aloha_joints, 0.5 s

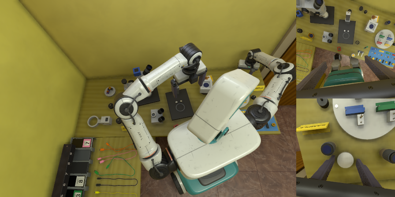R joints 84 68 -121 57 -70 58 -156, 426 -609 20, 0 0 -100, 64 77 0, 72. L joints 139 5 -90 85 -41 97 -97, 302 -43 482, 0 0 -100, 0 -100 0, 128. Torso joints 379. Base. Camera -57 198 1240, 47 -5 -88, -39 -91 -16
[2.428, 0.091, -1.579, 1.488, -0.722, 1.695, -1.691, 1.00, 1.467, 1.183, -2.114, 1.001, -1.229, 1.019, -2.719, 0.56, 0.379, 0.000, 0.000, 0.000]

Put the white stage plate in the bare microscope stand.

[2.428, 0.091, -1.579, 1.488, -0.722, 1.695, -1.691, 1.00, 1.459, 1.180, -2.112, 0.997, -1.226, 1.012, -2.721, 0.25, 0.379, 0.000, 0.000, 0.000]
